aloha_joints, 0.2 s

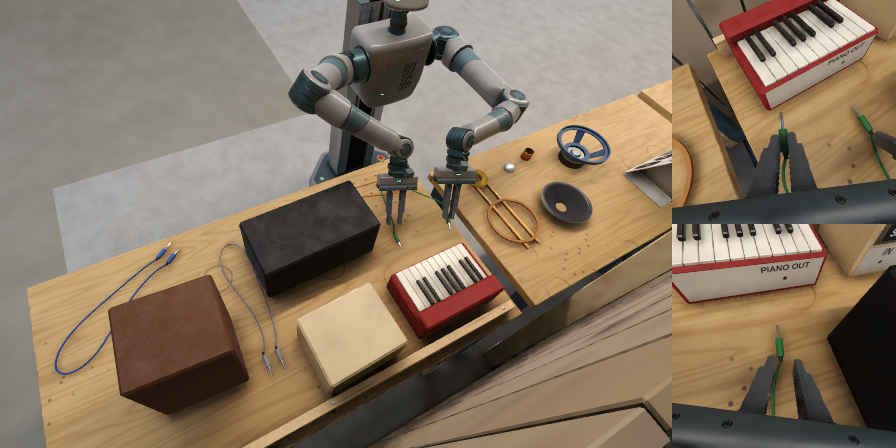R joints -52 139 41 121 -114 61 105, 651 -315 54, 52 -21 -83, -37 -93 0, 27. L joints 92 3 -82 82 -118 79 57, 729 -153 97, 51 -22 -83, -40 -92 0, 12. Torso joints 594. Base. Camera 1174 -907 1168, -45 30 -84, 46 89 8
[1.598, 0.049, -1.428, 1.434, -2.056, 1.378, 0.993, 0.10, -0.901, 2.426, 0.708, 2.109, -1.992, 1.071, 1.840, 0.21, 0.594, 0.000, 0.000, 0.000]

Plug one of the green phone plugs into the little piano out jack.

[1.598, 0.049, -1.428, 1.434, -2.056, 1.378, 0.992, 0.00, -0.857, 2.422, 0.717, 2.193, -1.977, 1.113, 1.889, 0.27, 0.594, 0.000, 0.000, 0.000]
